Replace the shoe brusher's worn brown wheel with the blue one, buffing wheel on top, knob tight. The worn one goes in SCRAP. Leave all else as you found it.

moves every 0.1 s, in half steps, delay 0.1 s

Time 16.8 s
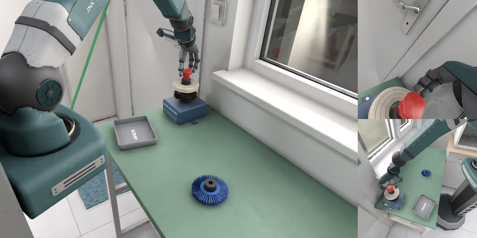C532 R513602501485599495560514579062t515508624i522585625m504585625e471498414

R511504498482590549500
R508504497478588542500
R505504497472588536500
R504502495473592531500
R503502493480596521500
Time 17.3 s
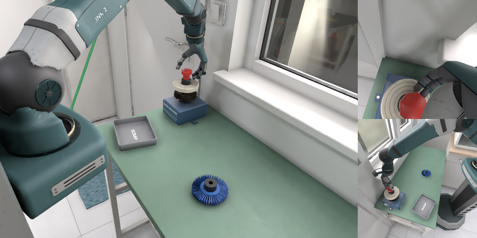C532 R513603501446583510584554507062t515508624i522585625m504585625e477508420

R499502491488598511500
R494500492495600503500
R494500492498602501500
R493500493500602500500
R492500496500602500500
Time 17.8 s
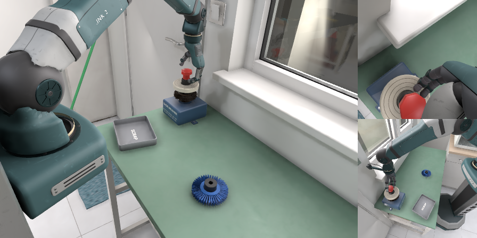C532 R514603500464580548548560436062t515508624i522585625m504585625e476509420

R491500497500602500500
R492500498500590500500
R493498500500570500500
R496500498500544500500
R499500498500520500500
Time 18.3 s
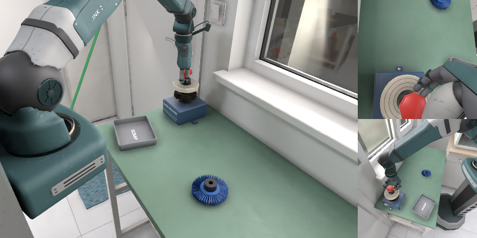C532 R513603500513580559484560422062t515508624i522585625m504585625e472506421

hold
hold
Rt500507500i499493500m500494500
R500498500500498500500t500513500i499487500m500488500
Rt500513500i500487500m500488500
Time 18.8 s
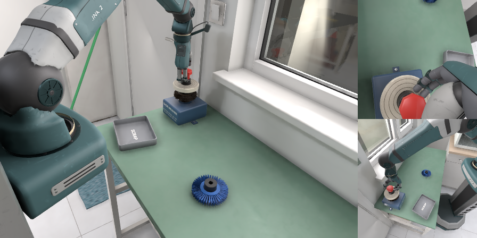C532 R513603500518580558477560424055t515512624i521581625m504582625e471506421

R500498500t500511500i500489500m500488500
R500498500t500507500i500496500m500495500
R500496500500498500500t500501500i500501500m501500500
Rt501503499i500496499m501497499
R500498500500494500500
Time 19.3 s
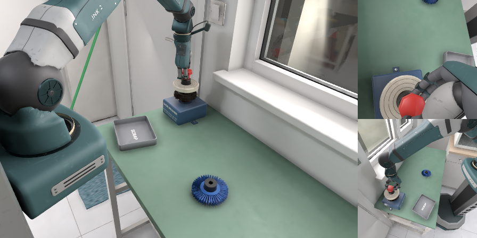C532 R513602500517580558478560423033t515524624i521571625m504572626e471506421

R504498499500466500500t501504499i500493499m500495499
R508498502500434500500t500505499m500495499
R511498502500408500500t500505500i500493499
R512498506500390500500t500505499i500492498m500495498
R511498509500382500500t500507499i499490498m500494498
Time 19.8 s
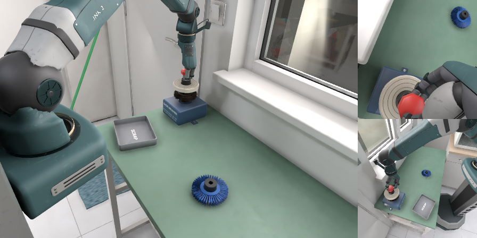C532 R514602500478580556529560425027t516527623i521569625m504570625e474507420

R508498512500380500500t500508498m500493498
R504498512502380499500t500509498i499489498
R502498513502378499500t500510498i500488497
R497498514500380500500i500487497m501493498
R494498512500380500500t500511497m501492498
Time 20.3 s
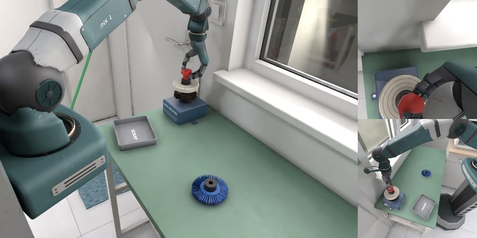C532 R514602501441580511578560485026t516529623i521569626m504569626e478514422

R491500511502380499500t500508498i499489497m500493498
R487500509502380499500t499505498i499490497m500494498
R485500506500380500500t499503499i499491498
R482500502500380500500t499501499i500491498m501495498
R483500500500378500500t499504499i500488497m501493498
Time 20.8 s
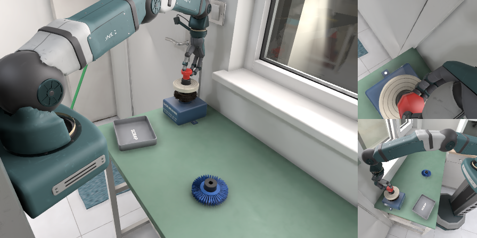C532 R514602501464580452548560564026t516529623i521570626m504570626e479528428

R482500495500380500500t499506499i500486497m501492498
R483500492498380501500t500510498i499484496m500491498
R485500489498380501500
R487500485498380501500i499487497
R490500482498380501500t502508498i500488497m501493498
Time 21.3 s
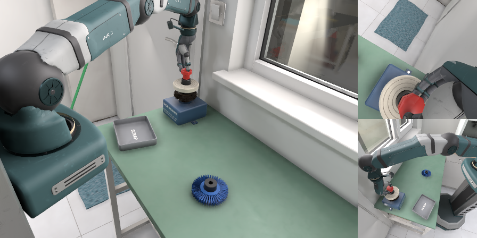C532 R512602502528580447464560571025t514529623i521569625m503569626e475530431

R496500481498380501500t502506498i500490497
R499500481498382501500t501504499i500491498m501494498
R502500479498380501500t501503500
R506498481498380501500t501505499i499490497
R510498483498382501500t501506499
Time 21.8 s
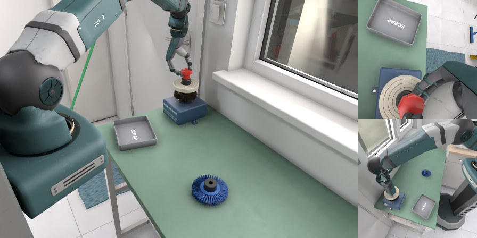C532 R512602500560580502420560498026t515528623i521569625m503569625e470515427

R511498485498384501500i499490498
R512498489498398501500
R510498493500418500500
R508498497500452500500t502505499
hold
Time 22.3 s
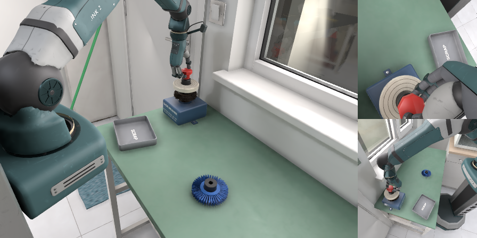C532 R513602499536579549453561436026t514528623i521569626m504569625e470506422

Rt501503500i500492498
Rm501495499
Rt501502500i500494499m501496499
Rt500501500i500498500m500499500
Rt500499500i500501500m500501500
R506500501t500497500i500503500m500503500
R503504501498508501500t500494500i500504500m500505500
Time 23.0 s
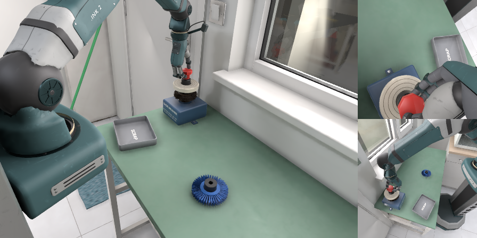C532 R513601500535580550455561435028t514528624i521571626m504571626e470506421

R498504501498534501500t500483500i500513499m500513499
R495504503500566500500t501481500
R493504507500592500500t501487500i500507499m500507499
R494502509500610500500t500497500i500501500m500501500
R495500511500618500500
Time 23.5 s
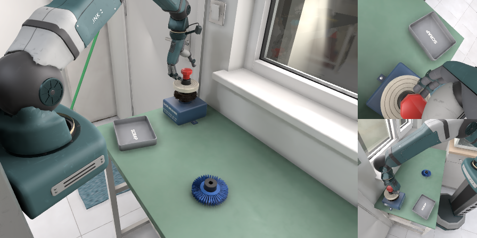C532 R513602500557580518424560476060t515509624i521584625m504584625e470512425

R498500511500620500500
R500500510500618500500t500501501
R504500509500618500500
R507500510500618500500
R507502507500620500500
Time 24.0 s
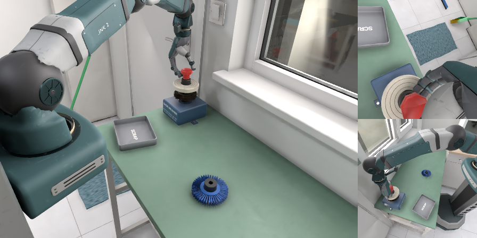C532 R512602500546580461439560551058t515510625i521583625m504583625e472523429

R509502506502620499500
R511500505502618499500
R511498502500618500500
R512500499500618500500
R512500496500620500500
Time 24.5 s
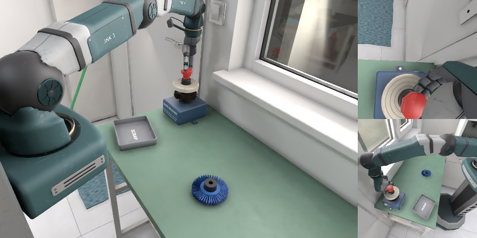C532 R513602501485580441520560577058t515511625i521583625m504583625e477532430

R509498496500620500500
R508498494502620499500
R506500491502618499500
R505500489500618500500
R502500489500618500500
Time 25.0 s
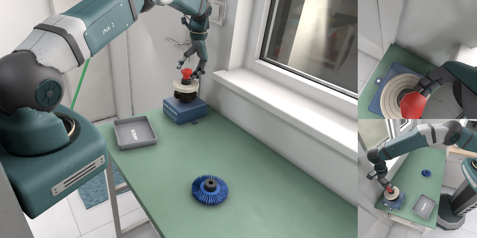C532 R513603501441580488578560516058t515511625i521583625m504583625e479521425

R499500488500620500500
R498498489500618500500
R496498491500618500500
R494500492500618500500
R490500492500620500500
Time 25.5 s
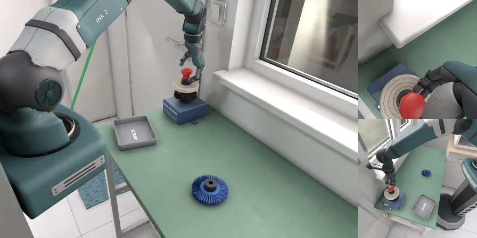C532 R514602500463580548549560437058t515511625i521583625m504583625e476509420

R489500495500618500500
R491500497498604501500
R493502500498584501500
R497502499500548500500
R500500500500516500500
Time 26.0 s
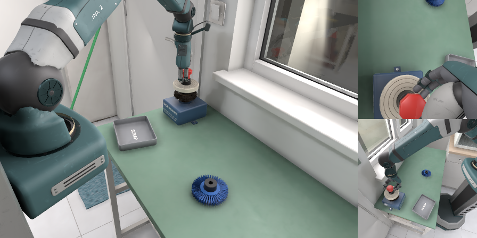C532 R513603500517580558478560423058t515511625i521583625m504583625e471506421

R500498500
hold
Rt500505500i500494500m500494500
Rt500511500i500488500m500488500
R500498500t500511500i500488500m500488500
R500496500500498500500t500511500i500495500m500495500
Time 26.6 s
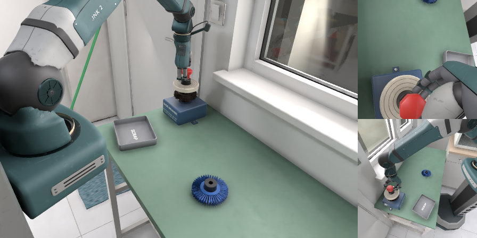C532 R513602500517580558477560424047t515515625i521577626m504577625e471506421

Rt500504500i500495500m500495500
R502496499t500504499i500495499m501498499
R502498499500494500500t501504499i500494499m501497499
R503498501500466500500t501507498i500493499m500495499
R507498500500434500500t500507499i500493499
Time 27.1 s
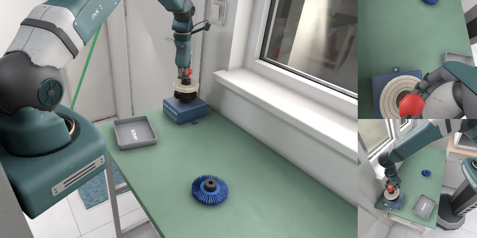C532 R513602500516580558479560423031t515524624i521570625m504571625e471505420

R511498502500406500500i500492498m500495499
R512498506500390500500t500506499i500491498
R510498508500382500500t500507498m501495499
R508498512502380499500t500508498i499491498m500494498
R504498512502380499500t500508498i499490498
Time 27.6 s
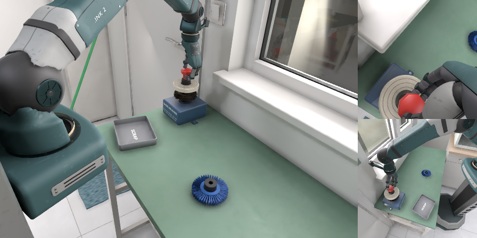C532 R514602500466580549545560434027t516527624i522569626m504569626e475508420

R502498513500380500500t500507498i499491498
R497498514500380500500t499505499i500491498
R494498512502382499500t499503499i500492498m501495498
R491498511502380499500
R487498509500380500500t498502499
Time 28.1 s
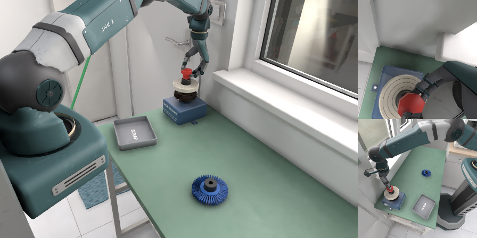C532 R514602501440580492579560511026t516528623i521570626m504569625e479519424

R486500507500380500500t498503499i499489497
R483500504500380500500t499506499i499487497m500493498
R483498500500380500500t500509498i499486497m500492498
R482498495498380501500t500510498
R483500492498380501500t500509498
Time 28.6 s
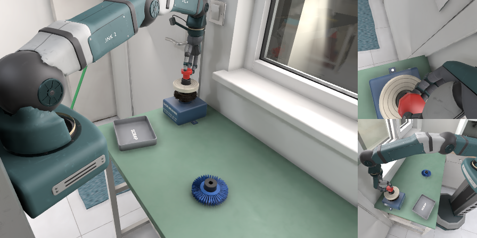C532 R513601502482580443525560576026t515529623i521570625m503570625e478531429

R485500489498380501500t500507498i500488497m501493498
R487500485500382500500t501506498i500489497
R489500484498382501500t501505499i500490497m501494498
R495498482498382501500t501505499i500491498
R499498481498380501500i500489497m501493498
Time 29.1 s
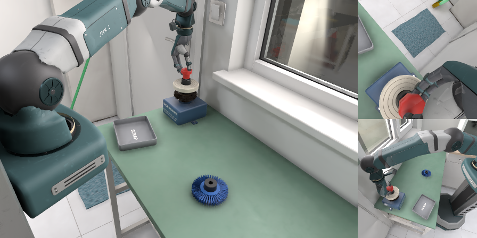C532 R512601501544580459443560556026t514528623i521569625m503570625e473524430

R501498480498380501500t501507499
R505498482498382501500
R508498483498382501500
R511498485498384501500
R512498489498398501500t502506499i499491498
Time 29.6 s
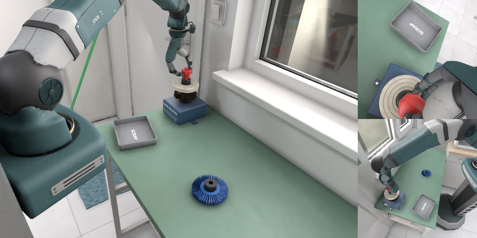C532 R512601500554580527429561465026t514528624i522569625m503570625e470508423

R510498493498418501500
R508498497500452500500t502504499m501494498
R506498498500484500500i499492498
Rt501503499
Rt501504499i500491498
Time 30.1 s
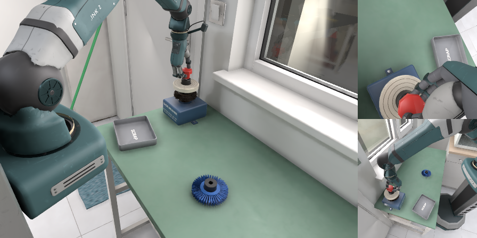C532 R513601500535580550455561435026t515528624i521569625m504569625e470506421

Rt501503500i500493499m501496499
Rt500501500i500498500m500499500
Rt500499500i500501500m500501500
R504500499t500497500i500503500m500503500
R503502501500508500500t500494500i500504499m500505499
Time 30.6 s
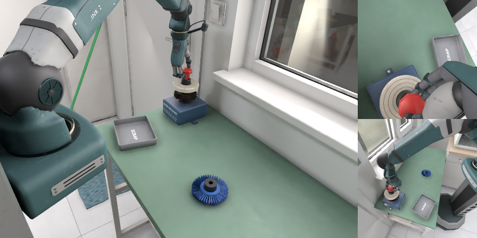C532 R513601500535580550455561435029t514528624i521571626m504571626e470506421

R498504501498534501500t501483500i500513499m500513499
R495506503498566501500t501485501i500511500m500511500
R493504507500594500500i500507500m500506500
R493502507500610500500t500497500i500501500
R495500511500616500500
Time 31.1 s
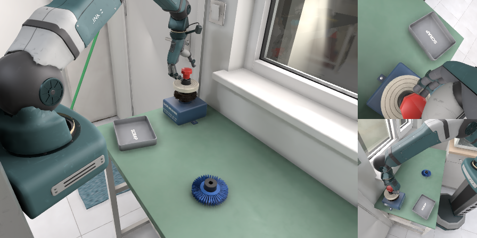C532 R513602500555580524427560468058t515511624i521583625m504583625e470510424

R498500511500618500500
R500500510500618500500
R504500509500620500500
R506500508500620500500
R507500507502618499500
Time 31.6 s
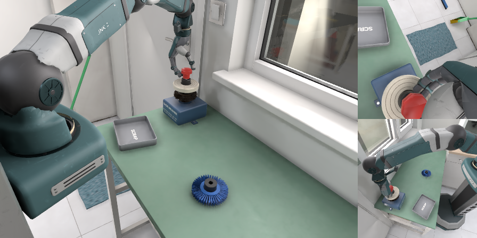C532 R512602500546580460439560552057t515511624i521583625m504583625e472522429

R509500506502618499500
R511500505500620500500
R512500504500620500500
R512500499500618500500
R509500496500618500500
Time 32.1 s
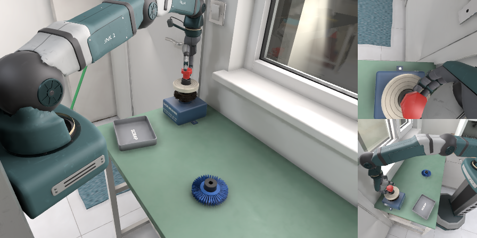C532 R513602501485580442520560577057t515511624i521583625m504583625e477532430

R509498496502618499500
R510500493502618499500
R509500492500620500500
R503500491500620500500
R500498490500618500500
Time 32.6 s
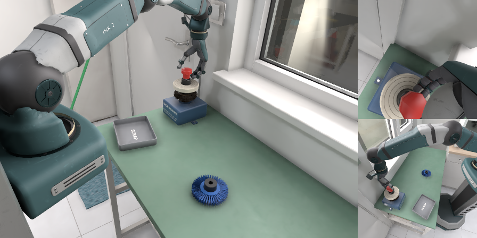C532 R513602501440580495580560507057t515511624i521583625m504583625e479518424

R499498488500618500500
R499500488500618500500
R496500491500620500500
R492500491500620500500
R490500492500620500500
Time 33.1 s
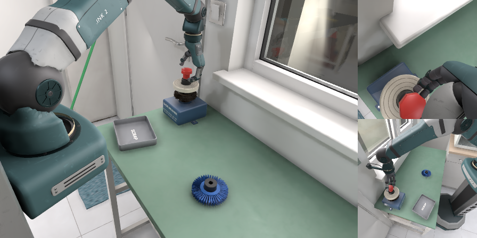C532 R514602500463580548549560437057t515511624i521583625m504583625e476509420

R489500495500616500500
R492500498498602501500
R493500500498584501500
R497500499500548500500
R499500498500516500500
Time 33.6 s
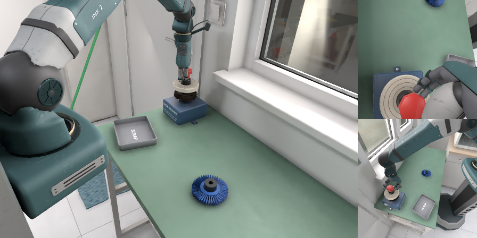C532 R513602500516580558479560423057t515511624i521583625m504583625e472505420

hold
hold
Rt500507500i500494500m500494500
R500498500t500513500i500488500m500488500
R500496500t500512500i500488500m500488500
R500496500500498500500t500499500i500499500m501500500
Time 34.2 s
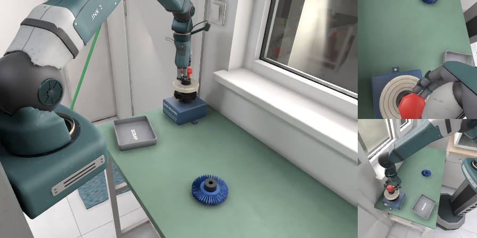C532 R513602500517580558477560423045t515517624i521577625m504577625e471505421

R500496500t501507499i500495499m501498500
R502498499500492500500t502520495i500487497m500494498
R504498499500466500500t503532490i499479494m500488497
R508498502500436500500t502526490i499481494
R511498502500408500500t502526490i499480494m500489497
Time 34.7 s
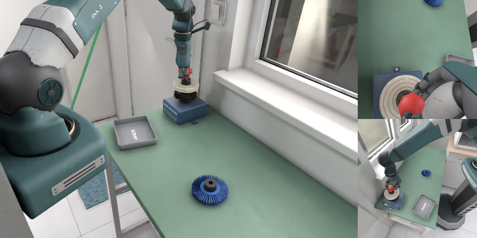C532 R513601500511580559486560421026t516528623i521569625m504570624e472505420

R511498505500390500500t502525491i499481494m501490497
R509498506500382500500t501518494i500486496m501492498
R507498510500380500500t500512497i500490498m501494499
R502498511500380500500t500509498i500492498m500495499
R501498512502380499500t499507498
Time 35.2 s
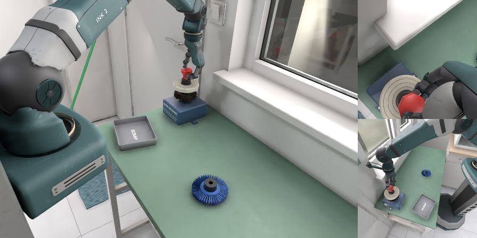C532 R514601500456580541558560445026t516529623i522569625m504570625e476509420

R498500511502380499500i499492498
R494500512500382500500t499508498i499490498
R492500510500382500500t499510497i499488497m500494498
R488500508500380500500t499512497i500486497m501493498
R485500506502380499500
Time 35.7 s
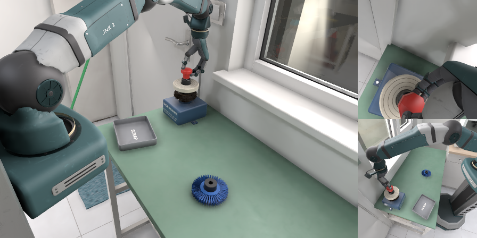C532 R514601501444580478574561528026t517529623i521570625m504570625e479522425

R483500504502380499500
R483500500500380500500t499510498
R483502497500380500500i499487497
R483502492500382500500
R485500489500382500500t501508498i499489497
